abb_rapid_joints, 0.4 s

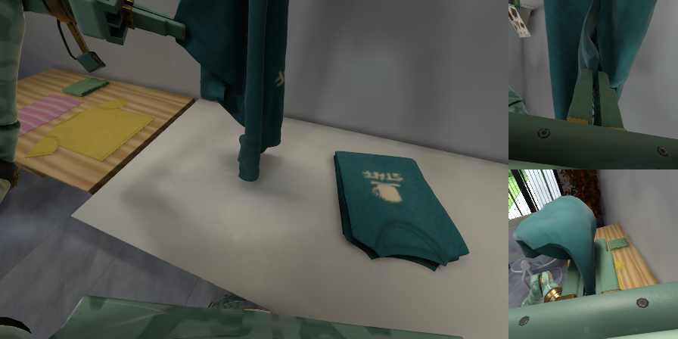R joints 129 7 -55 47 -84 63 -33, 572 64 707, 37 93 -6, 93 -37 0, 6. L joints 75 49 -26 106 132 -82 -3, 522 168 410, 34 -88 -33, 94 31 14, 4. Torso joints 279. Base. Camera 166 7 487, 62 5 -78, 8 -100 0
T_ROB_R: MoveAbsJ [129.5,7.3,-54.7,47.4,-84.2,62.7,-32.7], vmax, fine, tool0;
T_ROB_R: g_MoveTo 6.3;
T_ROB_L: MoveAbsJ [75.3,49.2,-26.0,105.6,131.6,-82.4,-2.6], vmax, fine, tool0;
T_ROB_L: g_MoveTo 3.9;
Set_torso [279.0];
Set_base [0.0,0.0,0.0];

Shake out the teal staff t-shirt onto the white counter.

T_ROB_R: MoveAbsJ [128.1,12.0,-54.3,52.4,-83.8,64.0,-32.2], vmax, fine, tool0;
T_ROB_R: g_MoveTo 5.2;
T_ROB_L: MoveAbsJ [90.8,51.1,-31.7,99.0,135.5,-97.4,-0.2], vmax, fine, tool0;
T_ROB_L: g_MoveTo 0.3;
